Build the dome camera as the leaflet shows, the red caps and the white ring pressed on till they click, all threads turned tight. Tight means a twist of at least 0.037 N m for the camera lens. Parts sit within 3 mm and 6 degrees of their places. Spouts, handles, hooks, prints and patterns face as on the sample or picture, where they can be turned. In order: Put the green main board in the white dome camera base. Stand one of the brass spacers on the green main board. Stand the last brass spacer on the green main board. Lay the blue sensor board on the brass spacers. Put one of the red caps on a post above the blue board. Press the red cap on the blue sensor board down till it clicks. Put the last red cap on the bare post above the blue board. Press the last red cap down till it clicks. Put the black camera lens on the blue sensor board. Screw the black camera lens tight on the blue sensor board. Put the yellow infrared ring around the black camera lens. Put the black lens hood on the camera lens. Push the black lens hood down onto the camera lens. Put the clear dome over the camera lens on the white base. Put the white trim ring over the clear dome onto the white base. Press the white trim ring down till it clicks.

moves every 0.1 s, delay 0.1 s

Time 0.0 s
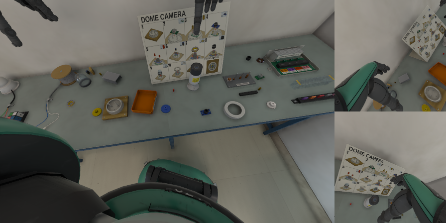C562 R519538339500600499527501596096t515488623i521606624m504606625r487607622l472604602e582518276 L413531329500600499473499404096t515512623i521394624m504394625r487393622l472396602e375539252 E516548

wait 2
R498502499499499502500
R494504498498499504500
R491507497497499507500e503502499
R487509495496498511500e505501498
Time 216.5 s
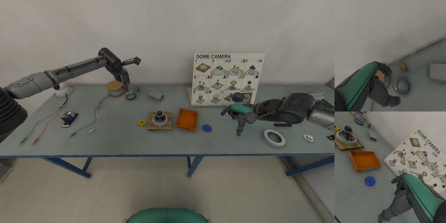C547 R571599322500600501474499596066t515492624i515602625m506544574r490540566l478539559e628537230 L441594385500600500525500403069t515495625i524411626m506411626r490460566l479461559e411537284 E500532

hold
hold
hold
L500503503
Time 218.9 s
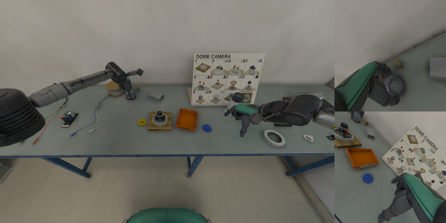C547 R573599322500600500474500597066t515492624i515602625m506544574r490540566l478539559e628536230 L442607387500600500526500403059t516491625i524417626m506418626r490460566l479461559e415543285 E500532

Lt499497500i500505500m500505500
Lt500497500i500505500m500506500
Lt500497500i500505500m500506500
Lt500502500i500506500m500500499
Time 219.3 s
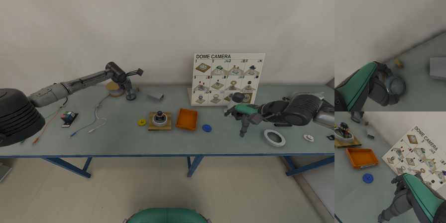C547 R573599322500600500474500597066t515492624i515602625m506544574r490540566l478539559e628536230 L441607387500600500526500403052t515490625i524422626m506423626r490460566l479461559e415543285 E500532

Lt500499499i500501499m500502499
Lt500494500i500502500m500503499r500500499
L500500500499500500500t501487499i499503499m500506499r500500497l500500497
Lt501487499i499504499l501500497
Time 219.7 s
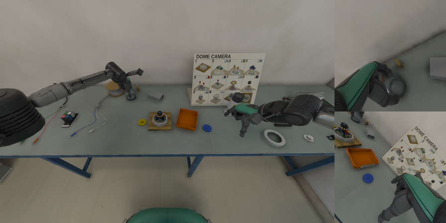C547 R573599322500600500474500597066t515492624i515602625m506544574r490540566l478539559e628536230 L441607387500600500526500403051t515489625i524423626m506424625r490460565l479461559e416543285 E500532

L501500500500501500500t501487499i499506499m500507499r500500497
Lm500508499r500500497l501499498
Li500507500l500500498
Lt500488499r500500497l500500498
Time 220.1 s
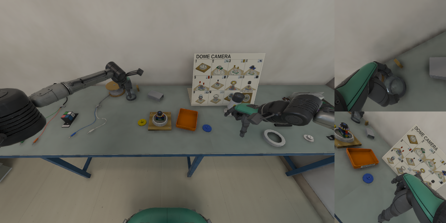C547 R573599322500600500474500597066t515492624i515602625m506544574r490540566l478539559e628536230 L442607387500600500525500403050t515489625i524424625m506425626r490460561l479460555e416543285 E500532

Lm500507498r500500497l500500498
L500498499
L500491499r500499497l500499498
L502482498
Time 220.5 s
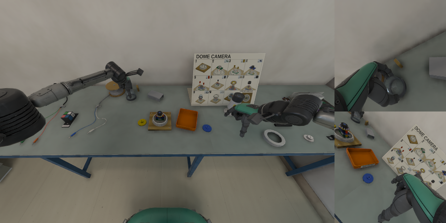C547 R573599322500600500474500597066t515492624i515602625m506544574r490540566l478539559e628536230 L442606387500600500525500403050t515489625i524424626m506425625r491460558l479460553e415543285 E500532

L510476489500502500500e489486497
L520474479500503500500r499499499l500499499
L527477472500504500500
L532482467499505500500
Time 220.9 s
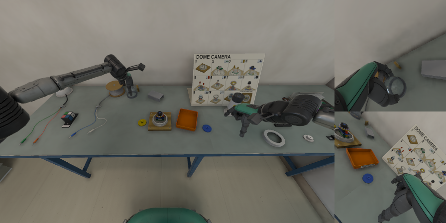C547 R573599322500600500474500597066t515492624i515602625m506544574r490540566l478539559e628536230 L449597379500600500521500402050t515489625i524424626m506425625r490458556l478459551e409538283 E500532

L534485465499505500500r500498499
L535486465500506500500
L535487465500506500500e494492497
L535488464499506499500e497492499
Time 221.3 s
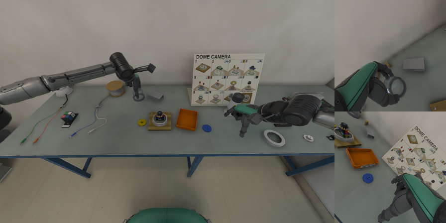C547 R573599322500600500474500597066t515492624i515602625m506544574r490540566l478539559e628536230 L464591364499600501513501401049t515489625i524424626m506425625r490457556l478458551e405535280 E500532

L534488464499506500500e499494500
L535488464499506500500e502495501
L535489464499505500500e505495503
L535491465499505500500e507496505
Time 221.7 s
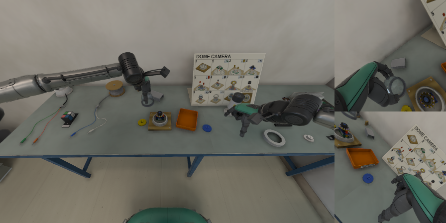C547 R573599322500600500474499597066t515492624i515602625m506544574r490540566l478539559e628536230 L479586349500600500505500400049t515489625i524424626m506425625r490457556l478458551e405533281 E500532

L533499467499505500500e509500506
L528506472500504500500e511503506
L517512483e508505504
L506515493e502506501
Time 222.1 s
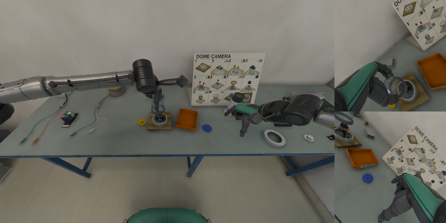C547 R573599322500600500474499597066t515492624i515602625m506544574r490540566l478539559e628536230 L490588337499600500500500400049t515489625i524424626m506425625r490457556l478458551e409533283 E500532

L501510499499500499500
L500503500
hold
hold
hold
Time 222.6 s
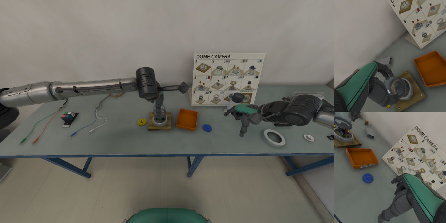C547 R573599322500600500474500597066t515492624i515602625m506544574r490540566l478539559e628536230 L490590337500600499500499400049t515489625i524424626m506425625r490457556l478458551e409534283 E500532

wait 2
L499506503
L498513505
L499515504500500501500
L500513502
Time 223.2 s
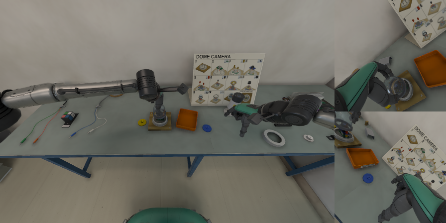C547 R573599322500600500474500597066t515492624i515602625m506544574r490540566l478539559e628536230 L490594338500600499500499400049t515489625i524424626m506425625r490457556l478458551e410536283 E500532

L500508500
hold
hold
hold
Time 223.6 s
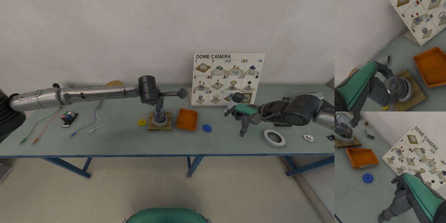C547 R573599322500600500474500597066t515492624i515602625m506544574r490540566l478539559e628536230 L490597338499600499500499400049t515489625i524424626m506425625r490457556l478458551e410538283 E500532

hold
L500500500
L500502500
L501504500500500499500
L500505500
L500505500
